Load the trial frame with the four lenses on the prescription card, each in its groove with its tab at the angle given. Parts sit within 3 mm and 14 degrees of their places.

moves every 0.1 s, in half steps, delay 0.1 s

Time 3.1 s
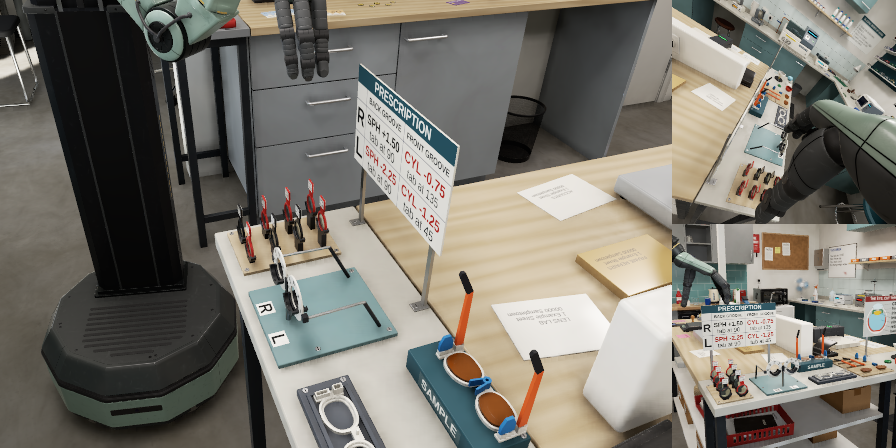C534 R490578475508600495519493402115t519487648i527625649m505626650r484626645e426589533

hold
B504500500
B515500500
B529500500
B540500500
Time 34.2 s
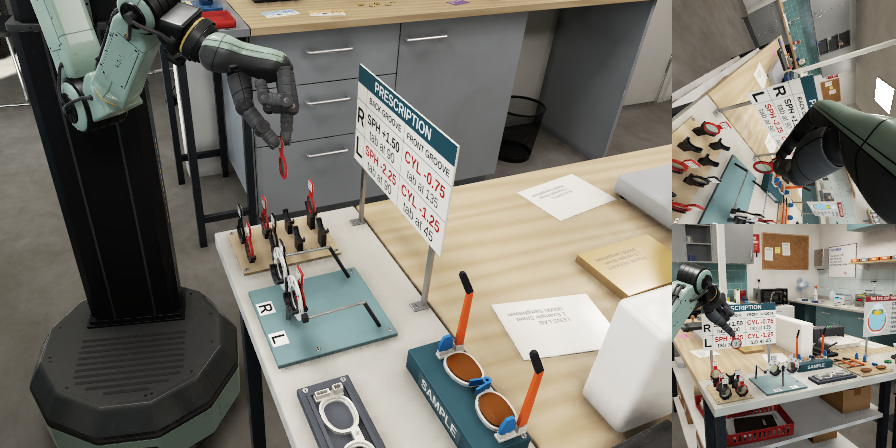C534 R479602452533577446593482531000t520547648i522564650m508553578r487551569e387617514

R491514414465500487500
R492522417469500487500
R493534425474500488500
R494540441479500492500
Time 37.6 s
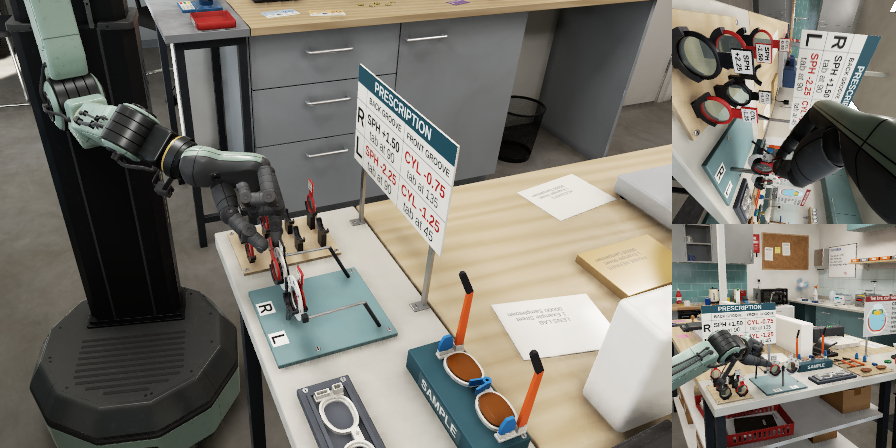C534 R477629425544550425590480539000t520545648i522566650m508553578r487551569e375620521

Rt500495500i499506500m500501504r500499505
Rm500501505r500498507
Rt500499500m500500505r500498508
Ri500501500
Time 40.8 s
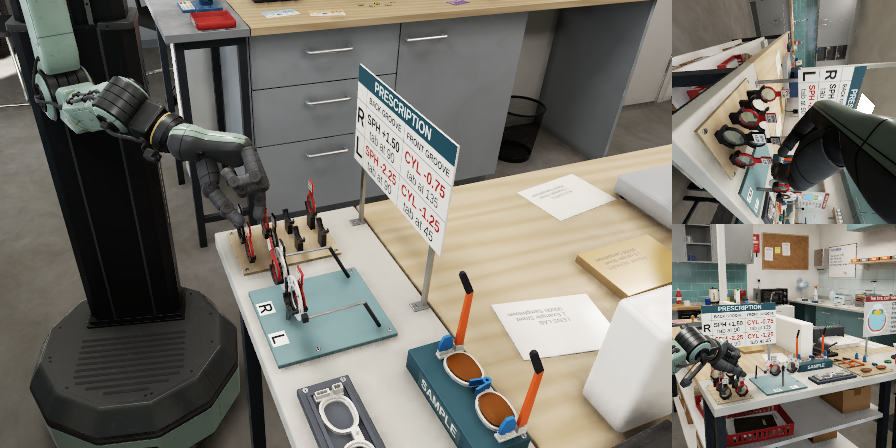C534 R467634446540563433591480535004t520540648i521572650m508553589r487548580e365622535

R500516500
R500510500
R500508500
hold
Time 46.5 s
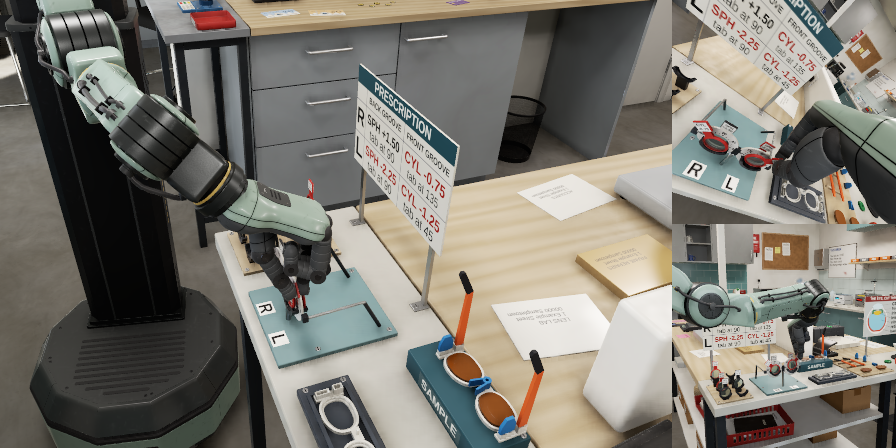C534 R490626395512599491597490522000t520544649i523561650m508553578r487550569e410574461

R501508498
R500504497
R500502497
hold
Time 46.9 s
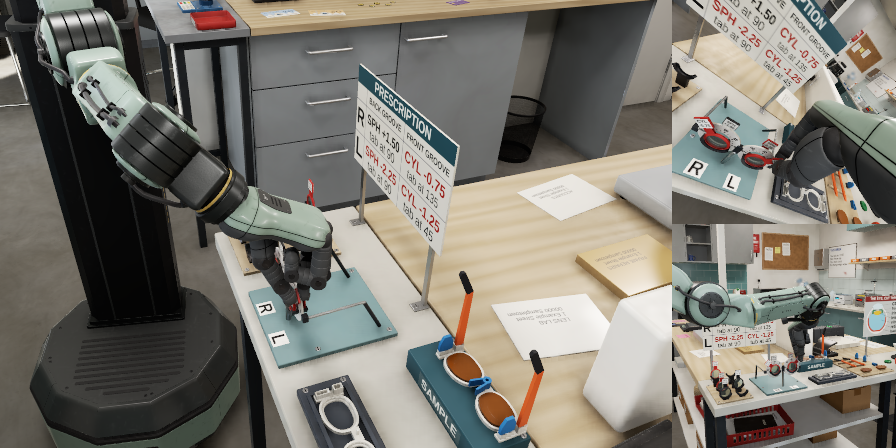C534 R490628395512599492597490522000t520544649i523561650m508553578r487550569e410574461

hold
Rt501506498i500498499
Rt500502500i500499500
Rt500499500i500501500
hold
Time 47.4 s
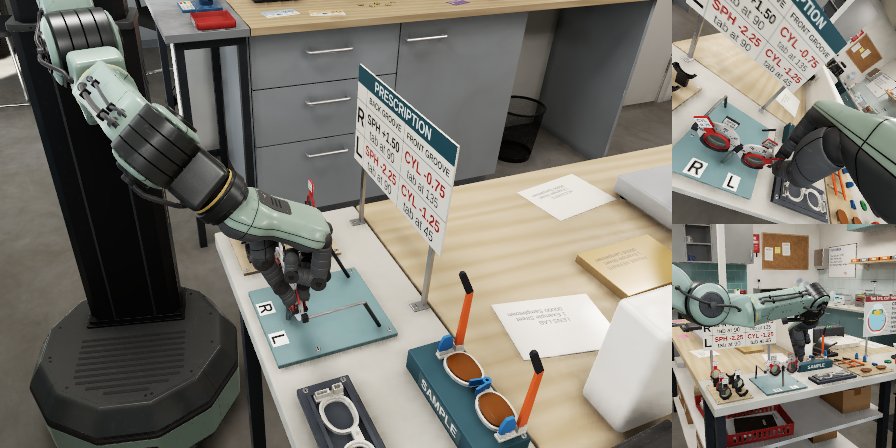C534 R490628395512599491597490522000t520543649i523561650m508553578r487550569e410574461

Ri500502501
Rt500500499
Rt500498500i499506502
Rt500494500i497513502m500499503r500499503
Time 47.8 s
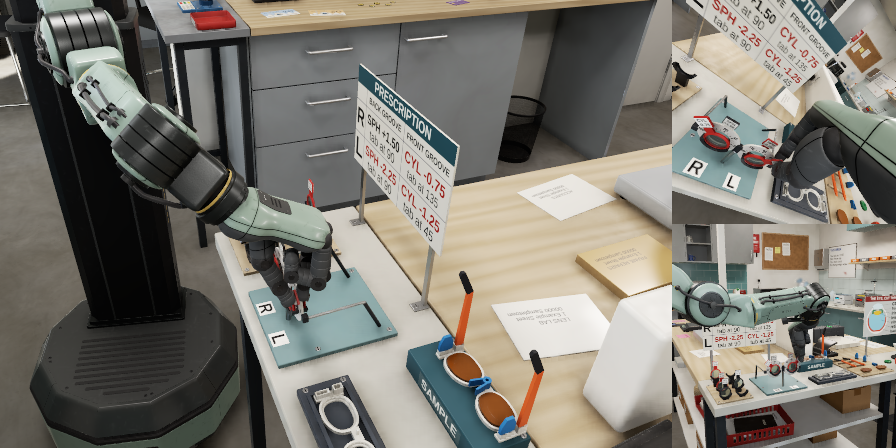C534 R490628395512599491597490522000t519541649i523561650m508553578r487550569e410574461

Rt500493500i498513500m500499507r500499506
Rt500497500i499507499m500499508r500499507
Rm500498505r500499506
Rt500503500m500499504r500499504
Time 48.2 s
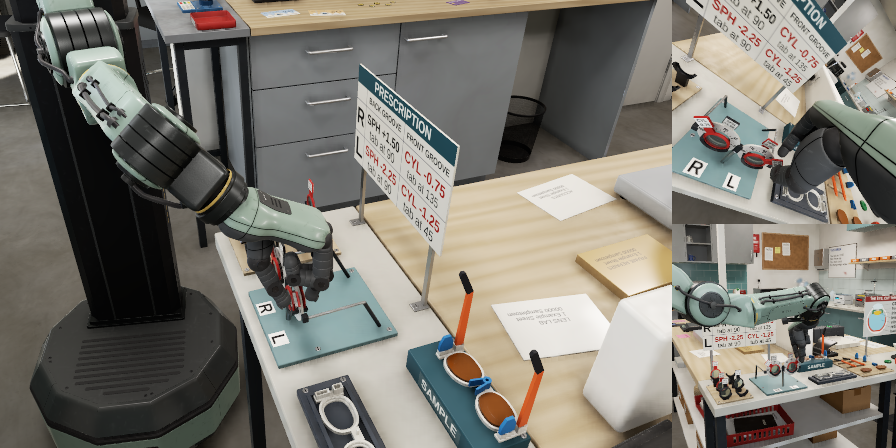C534 R490628395512599491597490522008t519535649i521573650m508552585r487549576e410574461

Rt500503500m500500503r500499503
Rt500503500r500500502
Rt500503500m500501502
hold
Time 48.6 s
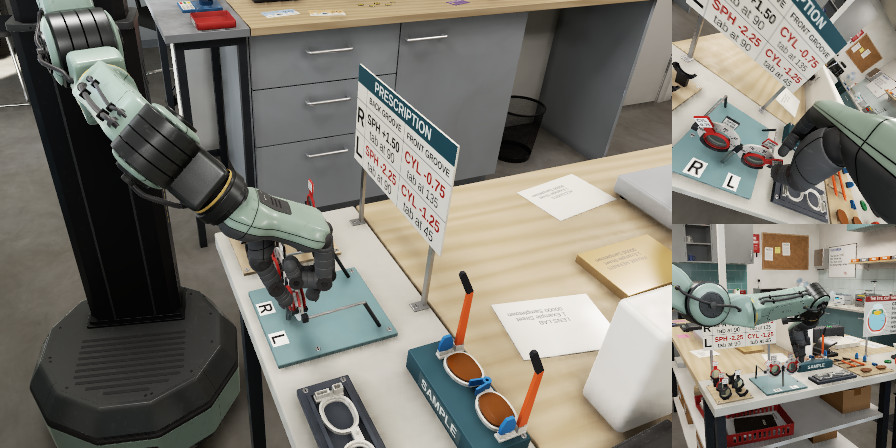C534 R490628395512599491597490522005t519538649i521573650m508552588r487548579e410574461

hold
R500490500t500498500i500502500
R499480502t500494500i499505500
R499464502497500500500t500491500i499508500
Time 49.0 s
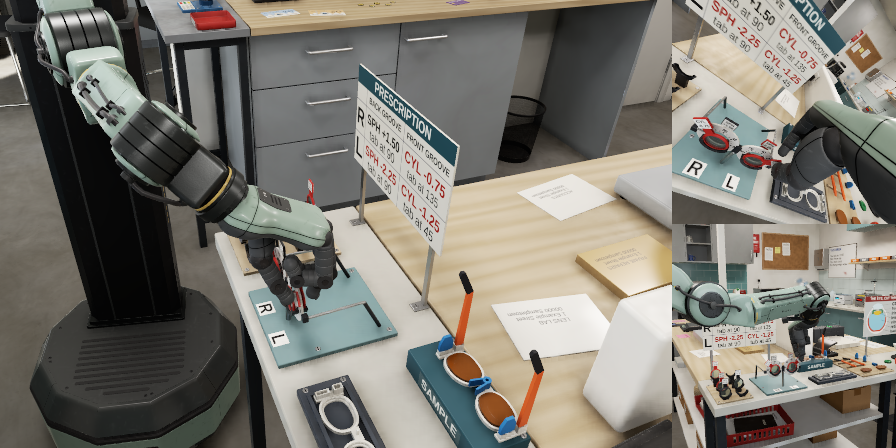C534 R490626394512599491597490522005t519539649i521574650m508552590r487548580e410574461

R498454503494498501500t500491500i499509500
R494446508488496499500
R489446514484496498500
R482450521481496499500
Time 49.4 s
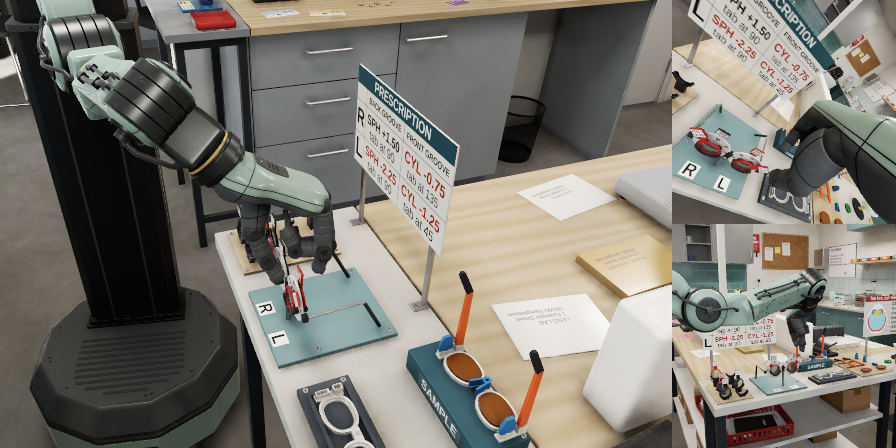C534 R489616396513598485597491524019t519529649i520583650m508552590r487548580e409576463

R473462527480494497500
R466472532480494497500
R461478536478494499500
R456482542474494498500
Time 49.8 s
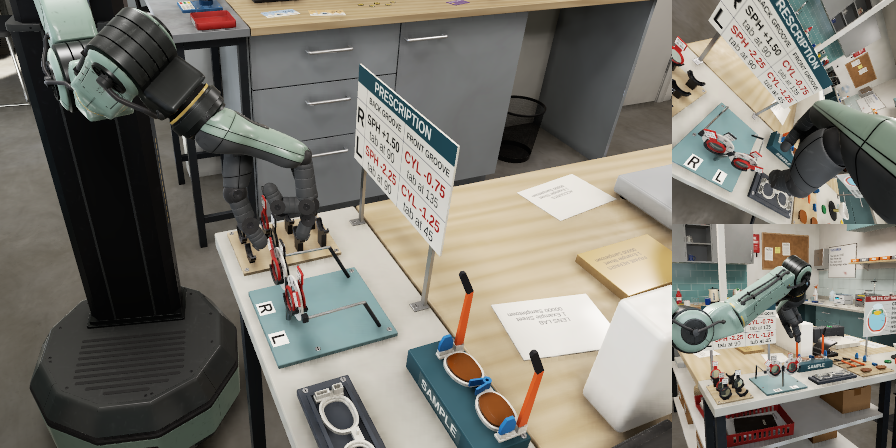C534 R483608401516594470595493529020t519529649i520584650m508552590r487548580e405587470

R453486547474492498500
R451490546477492498500
R455494541480494497500
R459498535486496499500
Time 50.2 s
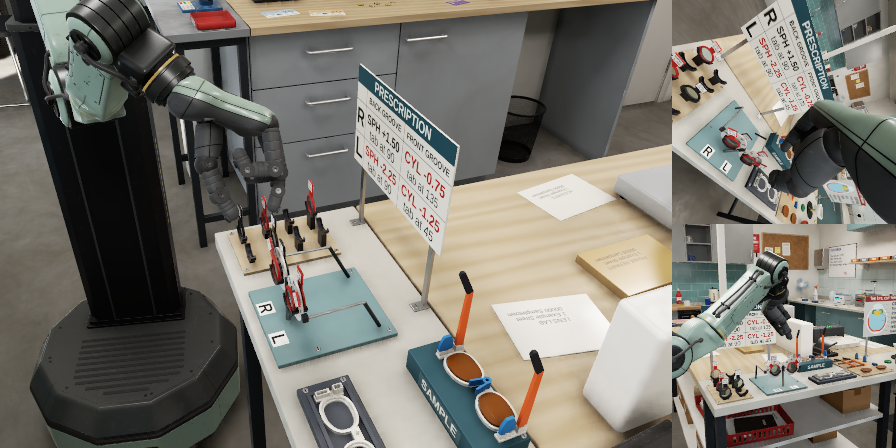C534 R473604410520586453594497535020t519529649i520584650m508552590r487548580e398600481

R470500527490496500500
R480500517492498501500
R487500511
R494500505
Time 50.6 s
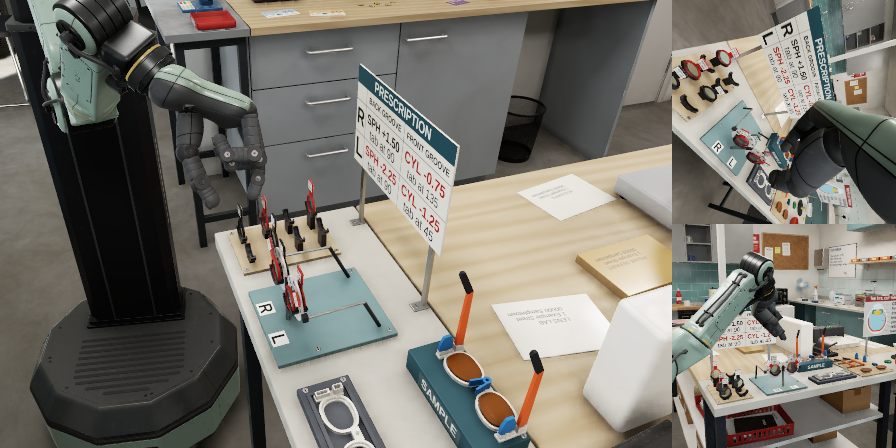C534 R467603415521582447593500537020t519529649i520584650m508552590r487548580e393606488

hold
hold
hold
hold
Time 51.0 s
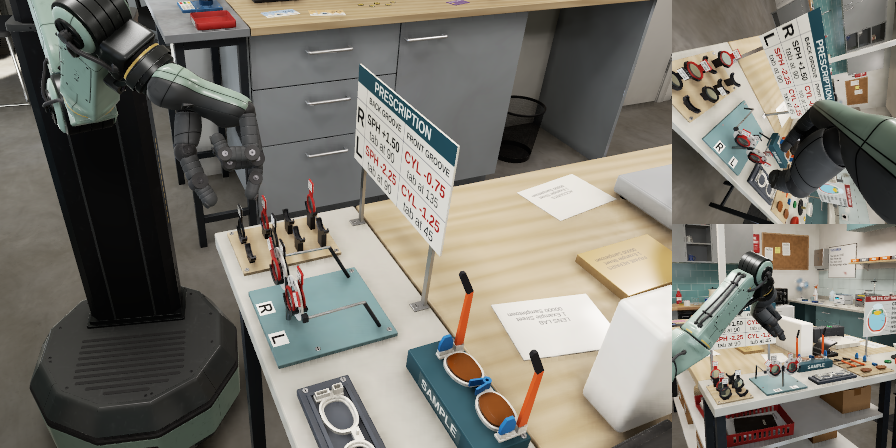C534 R467604416521582447593500537020t519529649i520584650m508552590r487548580e393606489

hold
hold
hold
hold
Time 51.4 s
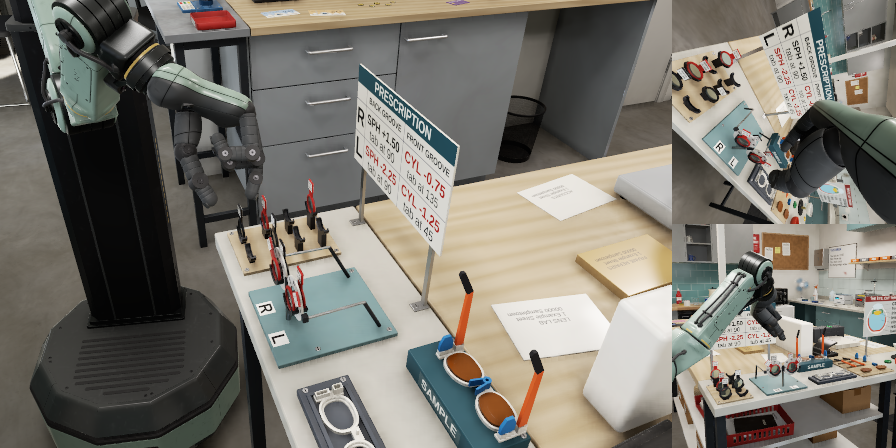C534 R467604416521582447593500537020t519529649i520584650m508552590r487548580e393606489

hold
hold
hold
hold
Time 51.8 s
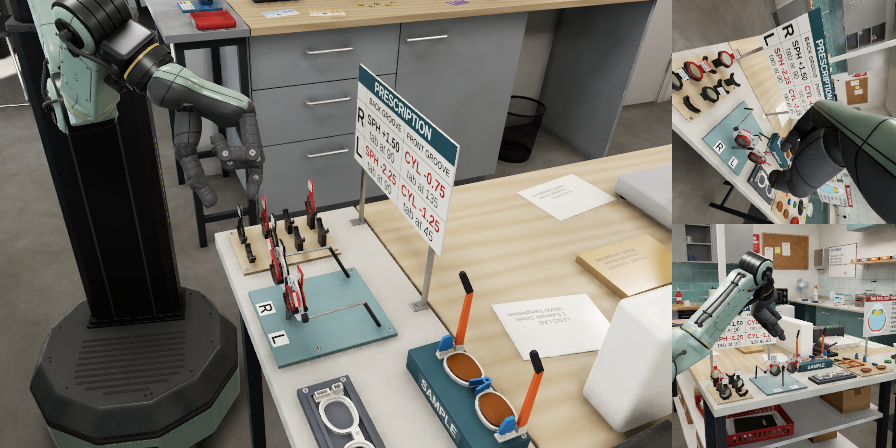C534 R467604416521582447593500537020t519529649i520584650m508552590r487548580e393606489

done
